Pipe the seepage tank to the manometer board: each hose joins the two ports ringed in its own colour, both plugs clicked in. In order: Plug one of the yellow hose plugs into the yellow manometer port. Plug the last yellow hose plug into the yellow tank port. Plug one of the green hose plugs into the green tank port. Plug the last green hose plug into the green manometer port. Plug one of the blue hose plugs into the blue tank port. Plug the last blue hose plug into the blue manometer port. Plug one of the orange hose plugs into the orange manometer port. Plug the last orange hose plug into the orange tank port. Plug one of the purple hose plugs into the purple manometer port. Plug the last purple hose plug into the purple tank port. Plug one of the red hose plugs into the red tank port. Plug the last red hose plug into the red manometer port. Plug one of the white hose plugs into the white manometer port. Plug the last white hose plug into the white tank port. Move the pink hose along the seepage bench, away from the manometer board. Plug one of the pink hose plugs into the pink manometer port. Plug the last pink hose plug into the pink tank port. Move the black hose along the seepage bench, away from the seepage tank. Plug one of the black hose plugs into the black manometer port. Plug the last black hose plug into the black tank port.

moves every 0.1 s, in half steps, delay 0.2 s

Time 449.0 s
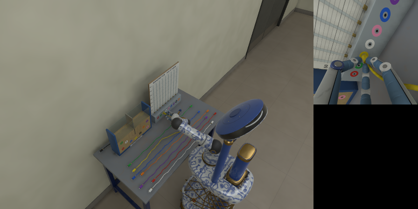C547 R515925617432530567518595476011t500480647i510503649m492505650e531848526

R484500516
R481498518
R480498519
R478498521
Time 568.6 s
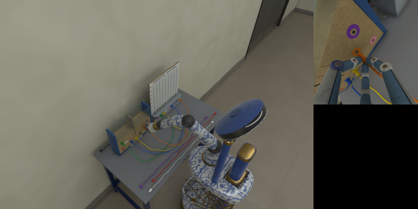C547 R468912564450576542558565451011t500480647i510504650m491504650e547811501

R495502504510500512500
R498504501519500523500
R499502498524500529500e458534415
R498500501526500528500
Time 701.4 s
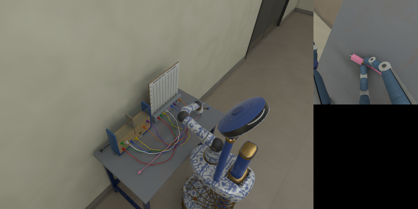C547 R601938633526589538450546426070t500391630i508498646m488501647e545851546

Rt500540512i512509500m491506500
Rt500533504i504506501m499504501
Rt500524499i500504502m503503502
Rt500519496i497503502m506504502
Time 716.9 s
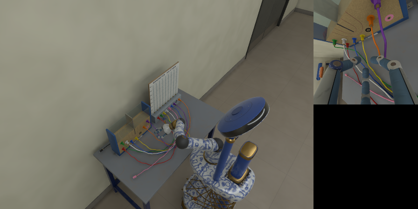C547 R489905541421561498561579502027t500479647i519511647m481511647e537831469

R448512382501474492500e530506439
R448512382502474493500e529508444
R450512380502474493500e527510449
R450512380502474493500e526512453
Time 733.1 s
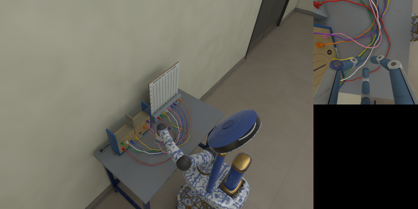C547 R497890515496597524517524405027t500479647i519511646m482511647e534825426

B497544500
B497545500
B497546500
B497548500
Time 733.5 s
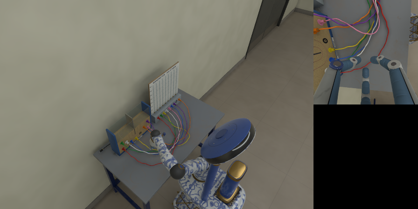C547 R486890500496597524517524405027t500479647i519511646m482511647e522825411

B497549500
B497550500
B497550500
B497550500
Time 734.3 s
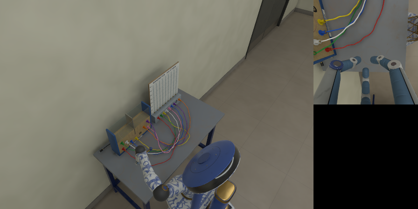C547 R459890465496597524517524405027t500479647i519511646m482511647e494825374

B497549500
B497548500
B497546500
B497545500
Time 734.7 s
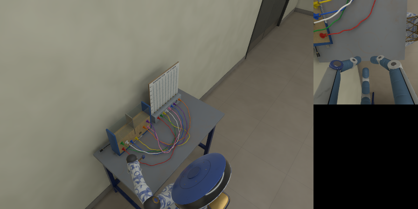C547 R447890450496597524517524405027t500479647i519511646m482511647e484825361

B498544500
B498543500
B497540500
B497538500
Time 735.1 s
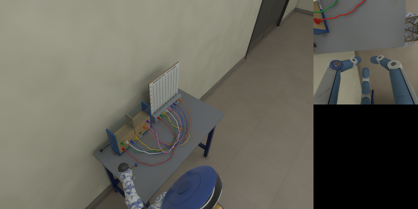C547 R434890433496597524517524405027t500479647i519511646m482511647e469825342

B498536500
B498534500
B498532499
B498529500
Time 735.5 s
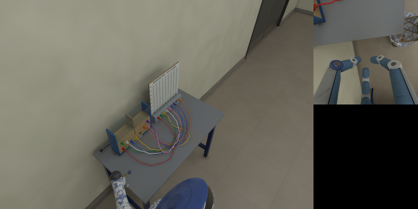C547 R425890422496597524517524405027t500479647i519511646m482511647e462825333

B499526500
B499523500
B499520500
B498517500
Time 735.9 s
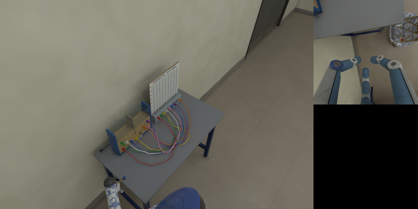C547 R418890412496597524517524405027t500479647i519511646m482511647e454825323

B499514500
B499511500
B500508500
B500505500
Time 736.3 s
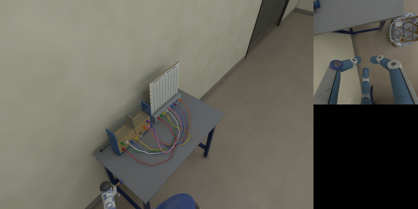C547 R413890405496597524517524405027t500479647i519511646m482511647e449825316

B500503500
B504509500
B510521500
B516534500
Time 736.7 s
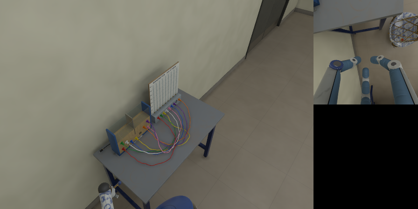C547 R411890404496597524517524405027t500479647i519511646m482511647e447825314

B520544499
B524552499
B525554500
B524551500
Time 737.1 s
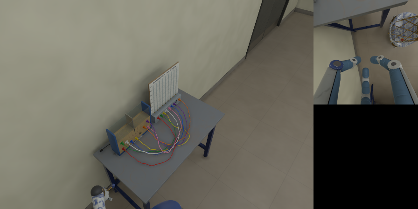C547 R399890398496597524517524404027t500479647i519511646m482511647e435825309

B520543500
R504498502 B515532500
B509519500
B504507500
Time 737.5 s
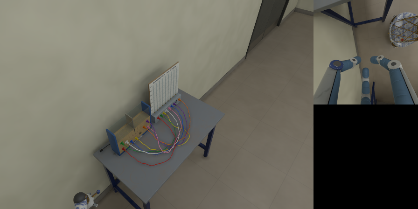C547 R376890389496597524517524405027t500479647i519511646m482511647e413825299

B505502500
B511504500
B519507500
B526510500
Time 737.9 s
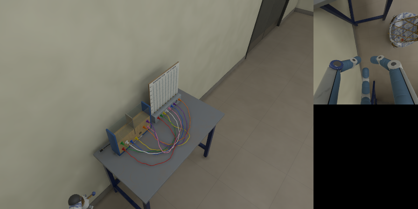C547 R372890387496597524517524404027t500479647i519511646m482511647e408825298

B532512500
B537514500
B541516500
B543517500
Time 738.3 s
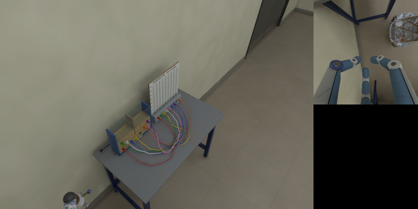C547 R361890391496597524517524404027t500479647i519511646m482511647e397825301

B545518500
B546518500
B546518500
B544517500
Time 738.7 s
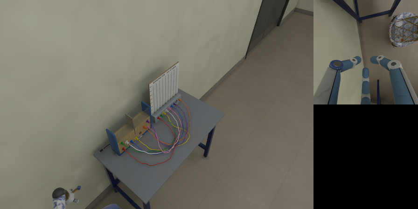C547 R340890398496597524517524404027t500479647i519511646m482511647e374825310

B541516500
B537514500
B534513500
B528511500
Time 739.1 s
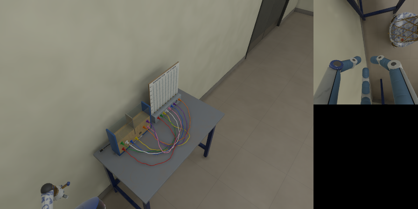C547 R324890404496597524517524404027t500479647i519511646m482511647e360825315

B521508500
B514505500
B508503500
hold
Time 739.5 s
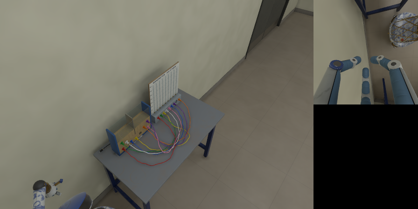C547 R310890409496597524517524404027t500479647i519511646m482511647e346825320

hold
hold
hold
Rt500499500i499500500
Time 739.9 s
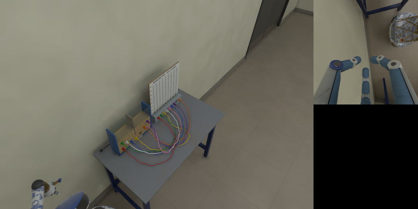C547 R309890410496597524517524404027t500479647i519511646m482511647e346825320

Ri498499500m502499500
hold
hold
hold
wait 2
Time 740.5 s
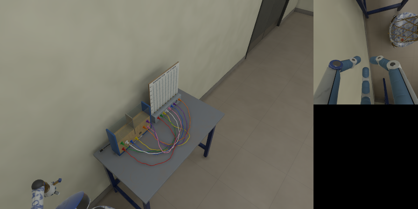C547 R309890410496597524517524404025t500478647i517510646m483510647e346825320

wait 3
R513506525503506500500
R526514553506510501500
R536520577507514499500
R543522589510518499500
R548526601512522498500
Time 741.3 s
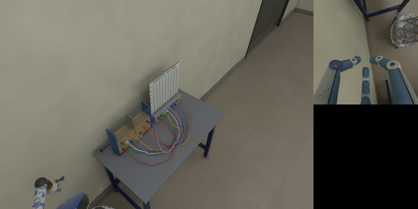C547 R313892417497596527512527404025t500478647i517510646m483510647e344825323

R551528611513524497500
R553530617512526495500
R555528616512526495500
R553528617509526495500
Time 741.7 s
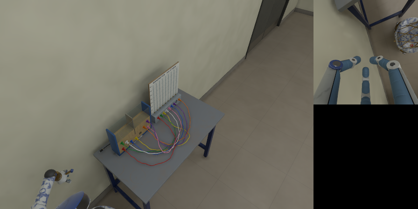C547 R325898442505594534495535406025t500478647i517510646m483510647e332829341

R551530617509524495500
R550532620506524495500
R551530617507524496500
R553528617509524498500e489548611
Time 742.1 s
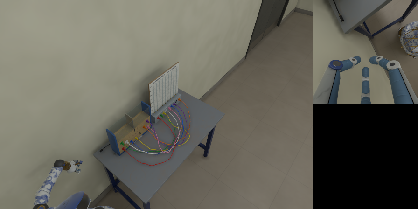C547 R335904464514592537481540410025t500478647i517510646m483510647e325834357

R553530617508520501500e499548611
R550532612510518502500
R546536608510516502500
R537540597510514502500
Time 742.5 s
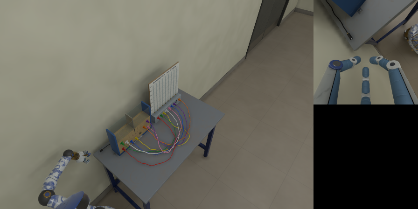C547 R347910489522590538467544416025t500478647i517510646m483510647e323844382

R531546587507512502500
R522544570507508502500
R517540561507506502500
R513532549507506502500
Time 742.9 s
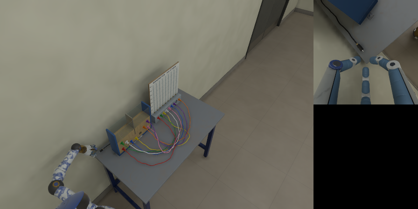C547 R355920511525588541458548423025t500478647i517510646m483510647e329856405

R510524536
R504512520503502500500
R501504507
hold
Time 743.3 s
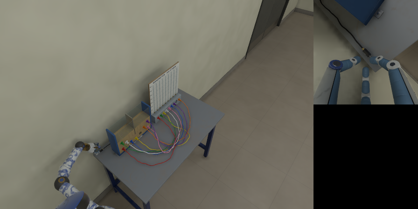C547 R357925519526587542455550426025t500478647i517510646m483510647e332861412

hold
R500500500
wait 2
R514512517
R528524534
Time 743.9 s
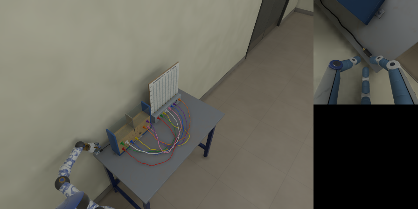C547 R357925519526587543455550426025t500478647i517510646m483510647e332861412

R536532543
R536534543
R528536534
R519536523
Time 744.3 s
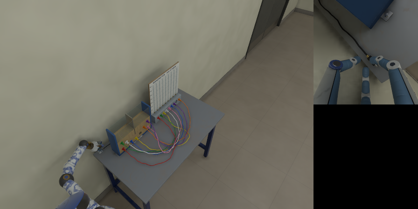C547 R363930526527587542455550426025t500478647i517510646m483510647e336864418

R508532509
R503526503
R500516500
R500508500i500501501
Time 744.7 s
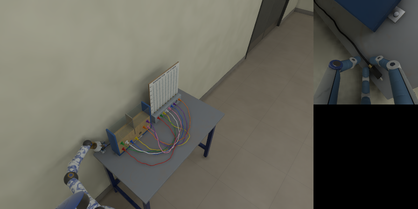C547 R367937530527586543455550426025t500478647i517510646m484509647e341869423

Ri500504502m498505502
Ri500506503m498507502
Ri489498501m509499501
Ri481493494m519493494
Ri484494494m517494494
